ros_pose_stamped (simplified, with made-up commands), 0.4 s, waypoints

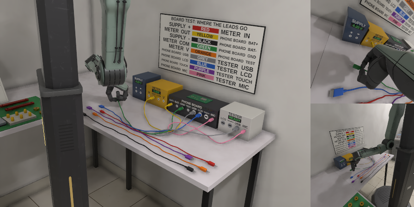R 206 453 37, 0 11 -99, 100 -8 -1, 0, tips 22 43 129, 26 63 131, 8 53 80, -13 50 72. Base. Camera -195 -1003 643, 36 85 -38, 93 -38 3
pose: {position: {x: 0.2062, y: 0.4528, z: 0.0370}, orientation: {x: -0.735, y: -0.675, z: -0.038, w: 0.043}}
gripper: {position: 0.0000}
thumb: {thumb_x: 0.0223, thumb_y: 0.0432, thumb_z: 0.1290}
index: {index_x: 0.0255, index_y: 0.0626, index_z: 0.1313}
middle: {middle_x: 0.0081, middle_y: 0.0528, middle_z: 0.0804}
ring: {ring_x: -0.0133, ring_y: 0.0495, ring_z: 0.0718}
base: {forward: 0.0000, left: 0.0000, turn_left: 0.000}

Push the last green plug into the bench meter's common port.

pose: {position: {x: 0.2467, y: 0.4308, z: 0.0746}, orientation: {x: -0.846, y: -0.526, z: -0.059, w: 0.060}}
gripper: {position: 0.0003}
thumb: {thumb_x: 0.0223, thumb_y: 0.0482, thumb_z: 0.1269}
index: {index_x: 0.0262, index_y: 0.0585, index_z: 0.1293}
middle: {middle_x: 0.0081, middle_y: 0.0528, middle_z: 0.0820}
ring: {ring_x: -0.0133, ring_y: 0.0494, ring_z: 0.0717}
